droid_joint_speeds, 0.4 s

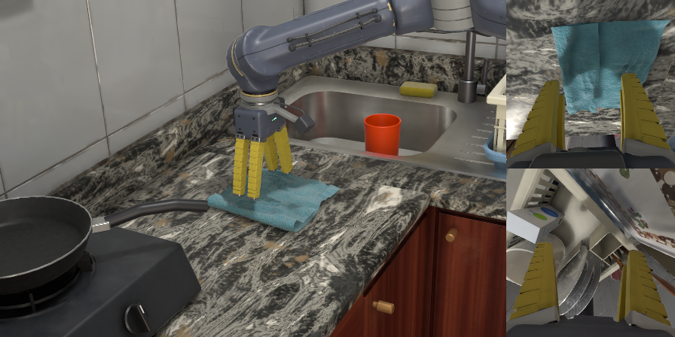R joints 98 12 -87 79 136 -118 108, 639 0 1133, 0 0 -100, -3 -100 0, 110. L joints 92 16 104 75 57 91 114, 482 728 961, -1 0 -100, 78 -62 -1, 95. Camera -749 882 1575, 90 -10 -43, -14 -99 -6

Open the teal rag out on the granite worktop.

[0.00, 0.00, 0.00, 0.00, 0.00, 0.00, 0.00, 0.00, -0.01, -0.06, 0.05, 0.02, 0.02, -0.11, -0.07, 0.68]
